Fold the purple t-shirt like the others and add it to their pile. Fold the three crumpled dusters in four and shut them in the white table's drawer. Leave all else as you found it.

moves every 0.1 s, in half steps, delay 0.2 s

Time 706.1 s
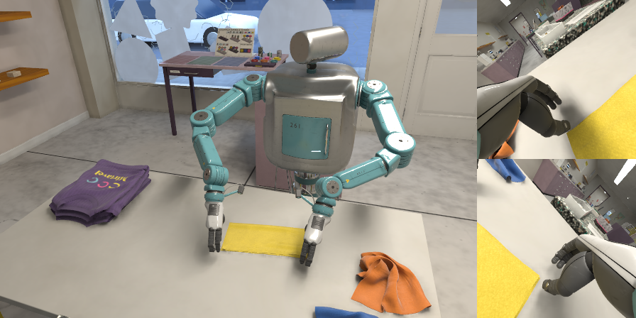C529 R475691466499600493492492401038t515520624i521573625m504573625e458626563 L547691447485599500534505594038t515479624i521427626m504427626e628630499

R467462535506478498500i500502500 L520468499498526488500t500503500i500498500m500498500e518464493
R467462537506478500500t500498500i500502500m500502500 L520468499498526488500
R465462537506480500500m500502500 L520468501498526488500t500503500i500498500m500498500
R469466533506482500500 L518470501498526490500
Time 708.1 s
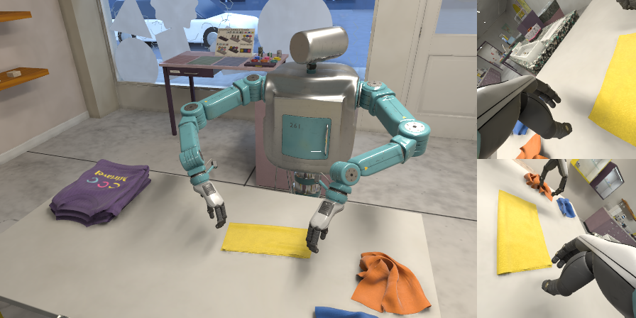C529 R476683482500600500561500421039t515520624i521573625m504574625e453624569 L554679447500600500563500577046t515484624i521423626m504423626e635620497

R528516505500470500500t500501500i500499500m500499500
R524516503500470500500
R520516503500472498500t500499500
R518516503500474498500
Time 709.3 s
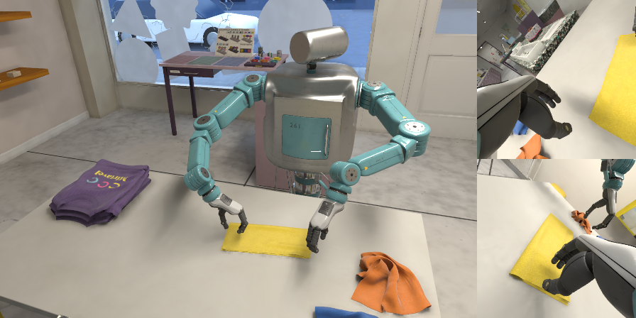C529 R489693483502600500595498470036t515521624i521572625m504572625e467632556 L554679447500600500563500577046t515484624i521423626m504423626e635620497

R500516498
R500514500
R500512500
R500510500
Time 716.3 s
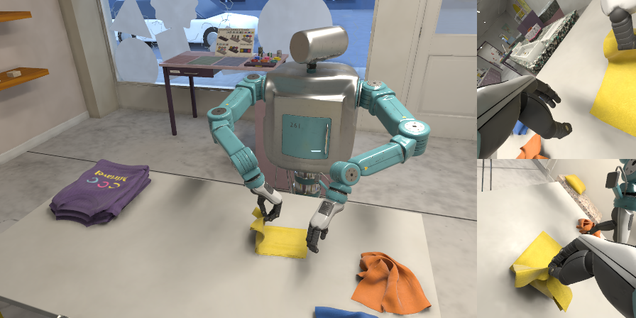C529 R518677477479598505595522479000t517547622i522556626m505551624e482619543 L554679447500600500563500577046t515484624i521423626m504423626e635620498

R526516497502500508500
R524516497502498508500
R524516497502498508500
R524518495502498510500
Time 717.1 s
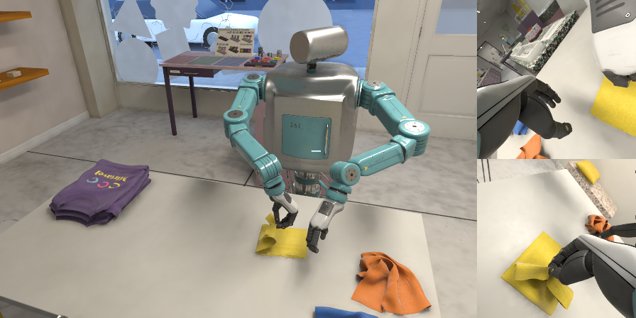C529 R528684475467594507592534481000t517547622i522556626m505551624e496620539 L554679447500600500563500577046t515484624i521423626m504423626e635620498

R526524497500500508500
R524522497502500508500
R522520497502500508500
R518518497
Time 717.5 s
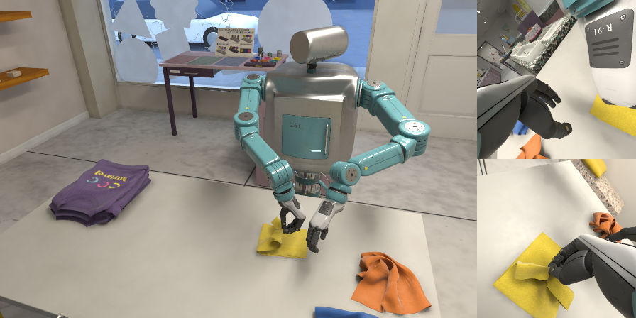C529 R533688475462592508590539482000t517547622i522556626m505551624e505622537 L554679447500600500563500577046t515484624i521423626m504423626e635620498

R514516496
R510512496
R510510498
R510510498
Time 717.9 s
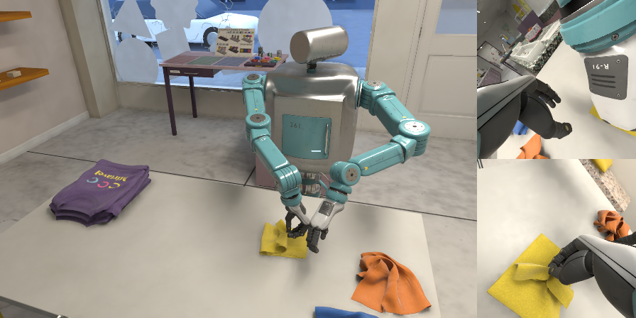C529 R537693474458591509589542482000t517547622i522556626m505552624e517624537 L554679447500600500563500577046t515484624i521423626m504423626e635620498

R508510498e558504506
R504508500e548502506
Re520502503
hold
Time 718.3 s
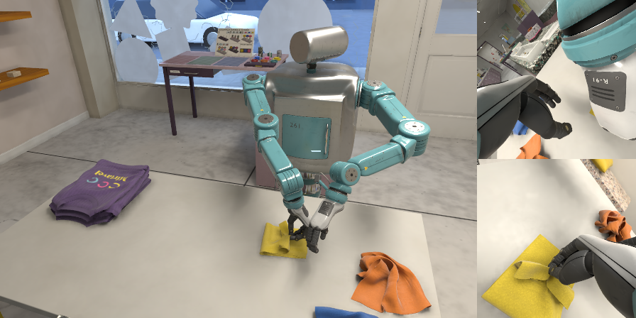C529 R539695474459591509589542482000t517547622i522556626m505552624e526625538 L554679447500600500563500577046t515484624i521423626m504423626e635620498

hold
hold
hold
hold
R500500498498500494500t502522488i498478489m500492496e462502493 L518494493500496500500
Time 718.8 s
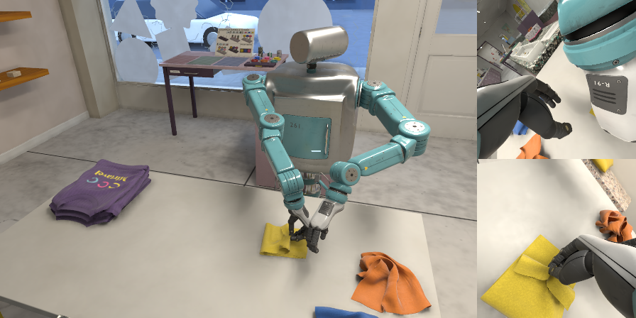C529 R539695474458591509589542482000t517547622i522556626m505552624e526625538 L554679447500600500563500577046t515484624i521423626m504423626e635620498

R500500498498500488500t500510495i499486494m499497498e426504491 L537486485500490500500
R498500498496500486500t499492501i499500498m499506500 L543482481500488500500
R500500500498500486500t498490502i499500499m499505501 L543484483500488500500
R502498500497500482500t498482503i499506499m500512501 L545482484500490500500
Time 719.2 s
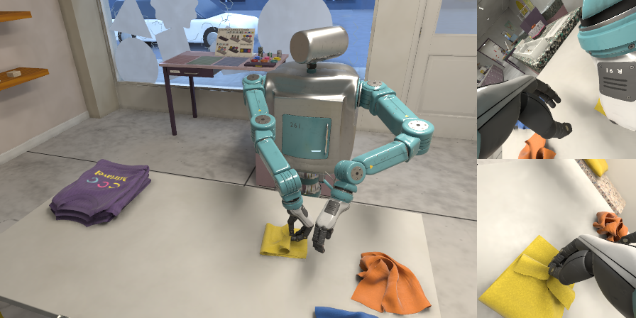C529 R539695473464593507591536481000t517546622i522557626m504552624e515626537 L560677445500600500559500581046t515484624i521423626m504423626e639619498

R504500500497500480500i500504500m500506501 L545484484500492500500
R502502500495500478500t500489501i500508500m500508500 L543486481500492498500
R506502498495500478500t500498500i500503500m500502500 L543486481500492498500
R504502498497500478500t500496500i500506500m500506500 L543486481500492500500e524486505
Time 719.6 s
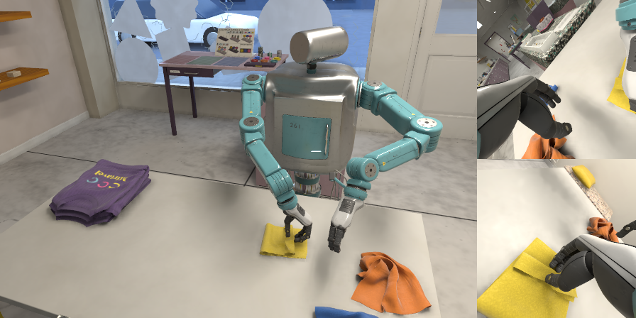C529 R540695473476597505595525481016t515530624i521561625m504562625e509627538 L568674442500600500554500584046t515484624i521423626m504423626e644618499

R506504500497500478500t500499500i500503500m500503500 L543486483500492500500
R506504498495500478500t500495500i500506500m500506500 L541486483500490500500
R508502498495500478500t500498500i500502500m500502500 L539486485500492500500
R512502498497500484500t500496500i500503500m500503500 L532488487500492500500
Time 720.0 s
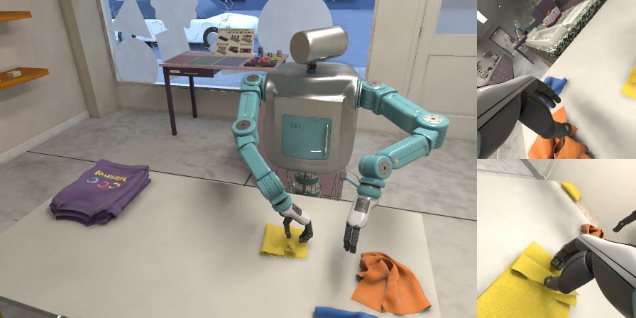C529 R542696473494600501598506480026t515527624i521567625m504568625e501631540 L579671437500600500548500588046t515484624i521423626m504423626e650615500

R518500497498500490500 L526492489500492500500
R522500497500500492500m500502500 L520494491500494500500
R522502497498500492500i500501500 L518494491500494500500
R524502495498500492500 L518494493500494500500
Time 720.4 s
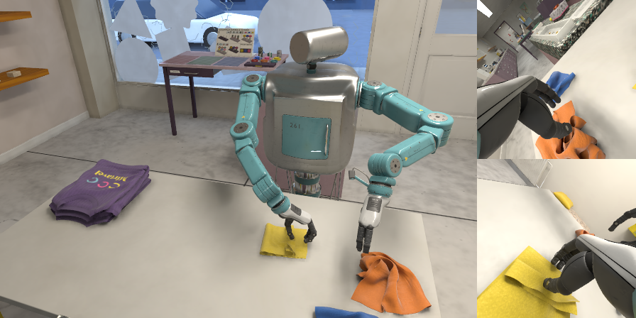C529 R546696472503600500598497480032t515523624i521570625m504570625e502633540 L584669435500600500543500590046t515484624i521423626m504423626e653614501

R524500495498500492500t500499500i500501500 L518494493500494500500
R524500497498500492500 L518494493500494500500
R522502495498500494500m500501500 L518494493500494500500
R524502495498500494500 L516494493500494500500
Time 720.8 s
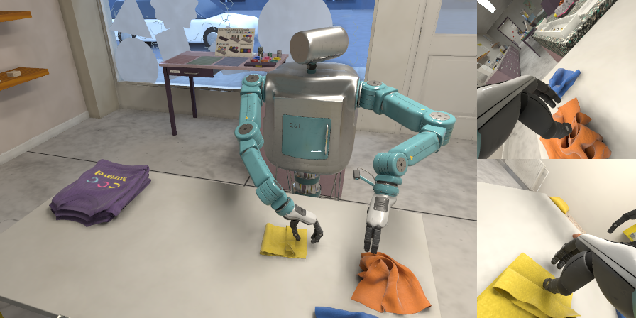C529 R550696471509600498598491480033t515523624i521571625m504571625e506634540 L588668433500600500539500592046t515484624i521423626m504423626e654614501

R524500495498500492500t500499500i500501500 L518494491500494500500
R520496497498500492500 L518494493500494498500
R514492496498502494500t500498500i500502500m500502500 L516496493500494498500
R504480496500506496500 L512496494500496500500
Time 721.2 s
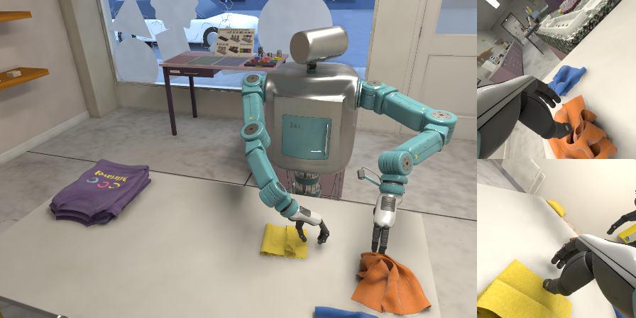C529 R556696470515599497597485481035t515522624i521572625m504572625e513634540 L592666431500600500535500594046t515484624i521423626m504423626e656613502

R494468500500510498500t501497500i500503500m500503500 L510496496
R488460502500512500500e424490507 L508496496
R484458505500512500500t500497500i500503500m500502500e428480506 L506496498
R480458507500512498500t500498500e436480508 L506496498
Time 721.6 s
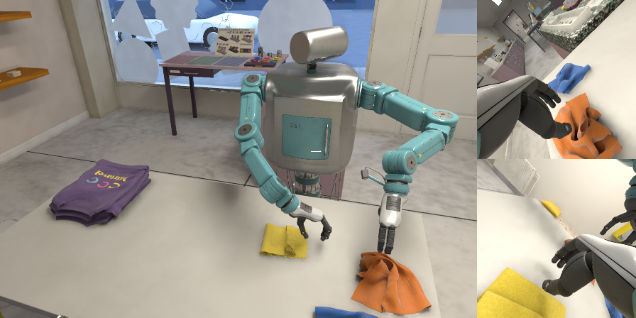C529 R556691470516599496595483475040t515520624i521574625m504574625e506634540 L595665431500600500533500594046t515484624i521423626m504423626e657613502

R474462509500512498500 L506498498
R462470513502514500500 L504498498
R451480518502518502500
R443484520502518504500
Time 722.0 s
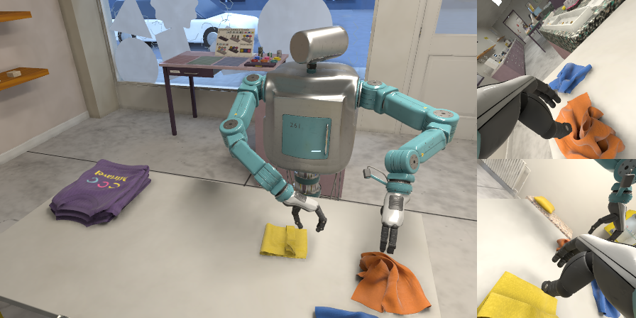C529 R551683471516599494593483467044t515518624i521577625m504576625e491630542 L596665430500600500533500594046t515484624i521423626m504423626e657613503

R441486522502518504500
R439488522504518504500
R437488522504518504500e441474530
R437488522504518504500
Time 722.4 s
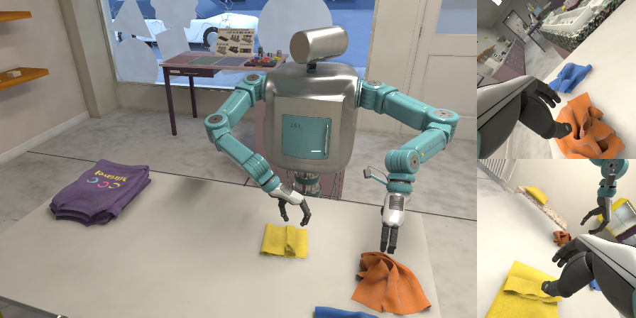C529 R539679476512599494588486454044t515518624i521577625m504576625e477627548 L596665430500600500533500594046t515484624i521423626m504423626e657613503

R439488524502518504500
R439488524502518504500
R441490520504518504500
R464494513
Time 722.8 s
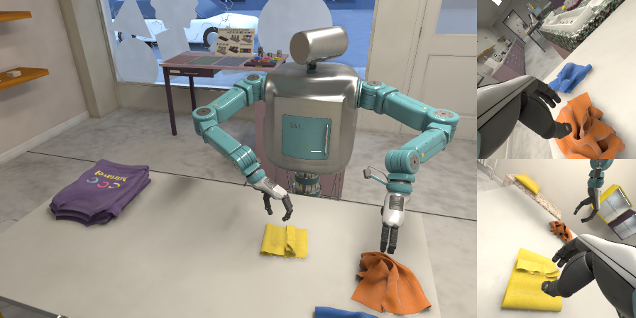C529 R526677481509599494581490442044t515518624i521577625m504576625e465622555 L596665430500600500533500594046t515484624i521423626m504423626e658613503

hold
R500498500500500500500
hold
R500500500
R502502500500502500500t500497500i500502500m500503500
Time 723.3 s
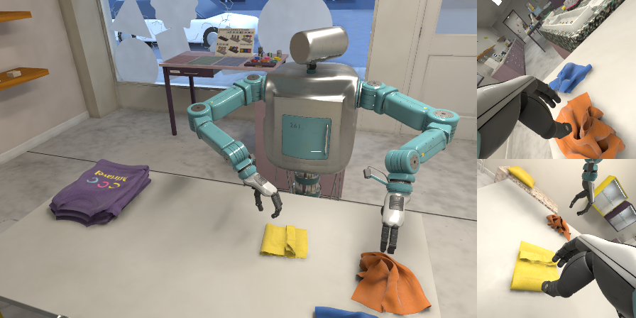C529 R519676483507600495577491437044t515518624i521577625m504576625e459620560 L596665430500600500533500594046t515484624i521423626m504423626e658613503

R504504496500510500500
R504508494502520500500i500502500
R504510494502526500500t500496500i500504500m500504500
R506510492502526502500t500497500i500503500m500502500e504484494
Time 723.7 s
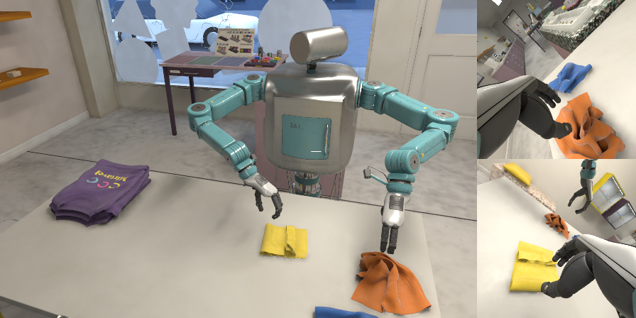C529 R520677482506600495572492431048t515515624i521578625m504579625e459620559 L596665430500600500533500594046t515484624i521423626m504423626e657613503

R506510492502526502500t500495500i500505500m500505500e506486492
R506510492502526500500t500498500i500502500m501502500e506492492 L502500500
R504512494502526500500t500495500i500505500m501505500
R504510494500526502500t500498500i500502500m500502500
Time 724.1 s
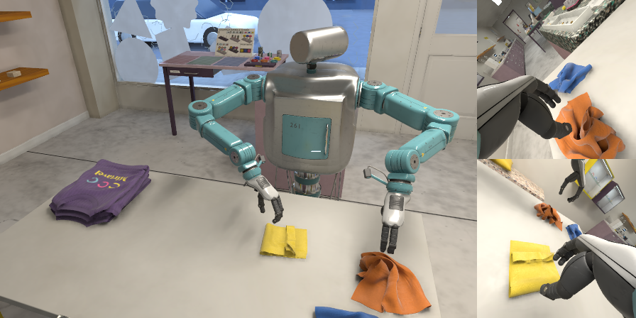C529 R521678481505600495559493420056t515511624i521582625m504582625e460618558 L596664430500600500533500594046t515484624i521423626m504423626e657613503

R506510492500526502500t500494500i500506500m500506500
R506512494502526500500t500498500i500501500m500502500
R506510492502526500500t500493500i500506500m500506500
R504510492502526500500t500498500i500502500m500502500
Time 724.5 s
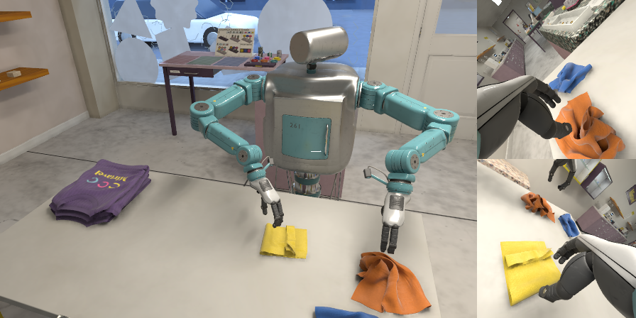C529 R522681479503600496541495409066t515507624i521587625m504588625e462619556 L596664430500600500533500594046t515484624i521423626m504423626e658613503

R506510492502526500500t500493500i500507500m500507500
R506510494502526502500t500498500i500502500m500502500
R504510494502524502500t500493500i500506500m500506500
R504510492502524502500t500498500i500502500m500502500
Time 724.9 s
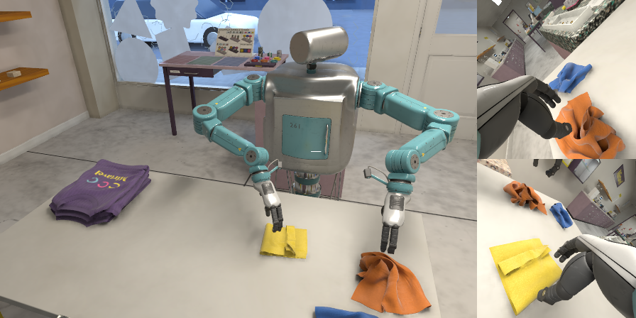C529 R523683478502600497524496403075t515502624i521592625m504592625e464621555 L596664430500600500533500594046t515484624i521423626m504423626e658613503

R504512492502526502500t501493500i500506500m500507500
R506512494500526500500t501498500i500502500m500503500
R506512494500526500500t500494500i500506500m500506500e522506487
R506512494502524502500m500504500
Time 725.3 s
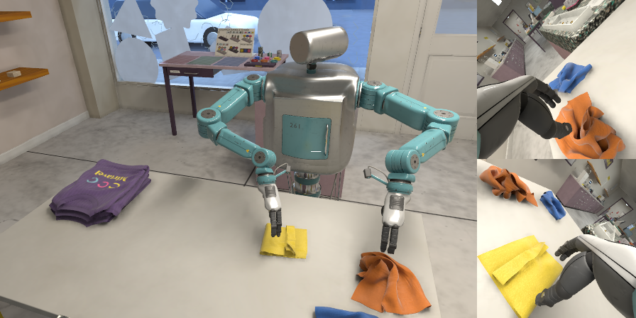C529 R524686476501600498503498400088t515495624i521598625m504598625e469624551 L596665430500600500533500594046t515484624i521423626m504423626e658613503

R504514496502518502500
R504520498500512500500
R504522498500508500500
R504522498500508500500
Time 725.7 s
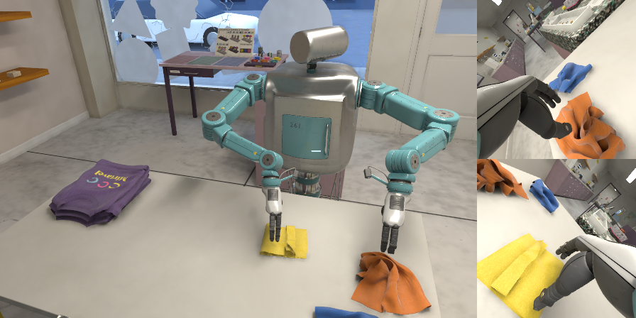C529 R525689476500600498489498401095t515492624i522602625m504602625e474626549 L596665430500600500533500594046t515484624i521423626m504423626e658613503

R504522500500508500500
R504524500500508500500
R504522498500508500500
R506518498500506500500
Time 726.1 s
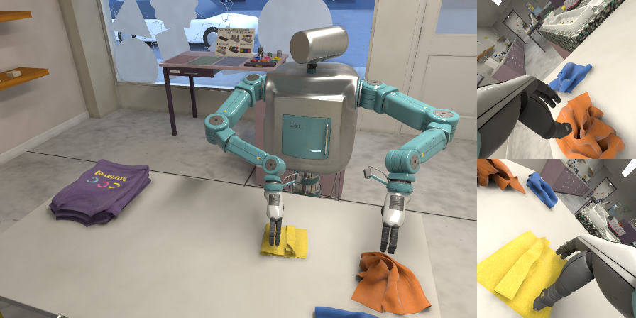C529 R526693475500600499484499401096t515492624i522602625m504602625e476628549 L596665430500600500533500594046t515484624i521423626m504423626e658613503

R510512498500504500500
R514506498
R518502497
R518502497
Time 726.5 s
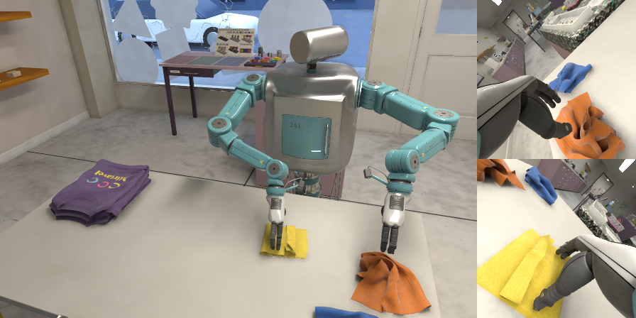C529 R527696475500600499480499402096t515492624i522602625m504602625e478631548 L596664430500600500533500594046t515484624i521423626m504423626e658613503

R520500497
R520500497
R520500497
R520500497e516496491
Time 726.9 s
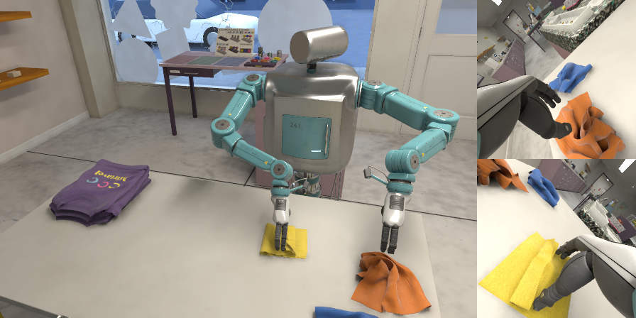C529 R532697474500600499480499402096t515492624i522602625m504602625e482632546 L596664430500600500533500594046t515484624i521423626m504423626e658613503

R520500495
R522498495
R522498497
R522498497
